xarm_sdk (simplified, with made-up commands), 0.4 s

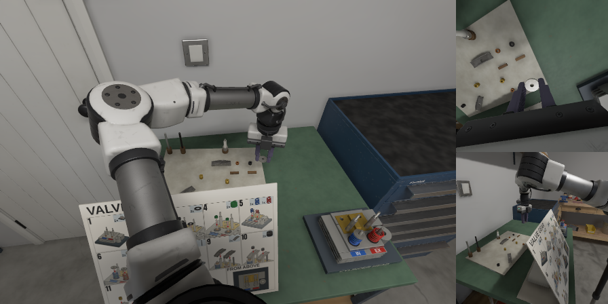R 729 -192 143, 1 0 -100, -31 -95 0, 26. Base. Camera 251 -11 657, 71 -10 -70, -13 -99 0
arm.set_servo_cartesian([729.0, -192.3, 143.0, -179.8, -0.6, -18.2])
arm.set_gripper_position(203)
base.move(0.0, 0.0, 0.0)

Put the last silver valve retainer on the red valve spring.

arm.set_servo_cartesian([652.4, -262.0, 156.7, -179.9, -0.4, -13.2])
arm.set_gripper_position(180)
base.move(-0.1, -0.1, 0.0)
